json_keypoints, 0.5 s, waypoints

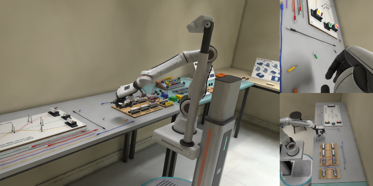R 451 205 95, 27 -29 -92, 70 71 -2, 6, tips 24 47 155, 25 87 157, 9 61 105, -14 57 94, -30 56 85. Base. Camera -763 1511 785, 61 -73 -31, -74 -66 12
{"arm": {"points": [419.4, 239.6, 205.4, 442.2, 195.9, 95.2, 460.4, 214.3, 94.7], "thumb": [24.1, 47.0, 154.6], "index": [25.0, 87.1, 156.7], "middle": [8.7, 61.2, 105.3], "ring": [-13.9, 57.2, 93.6], "little": [-30.0, 55.7, 84.6]}, "base": [0.0, 0.0, 0.000]}

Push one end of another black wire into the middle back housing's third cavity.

{"arm": {"points": [446.6, 306.2, 214.5, 442.1, 292.1, 94.7, 449.6, 316.5, 94.3], "thumb": [24.2, 47.1, 154.6], "index": [24.9, 86.4, 157.0], "middle": [8.3, 61.9, 105.3], "ring": [-14.0, 56.5, 93.0], "little": [-30.3, 55.6, 84.4]}, "base": [0.0, 0.1, 0.000]}
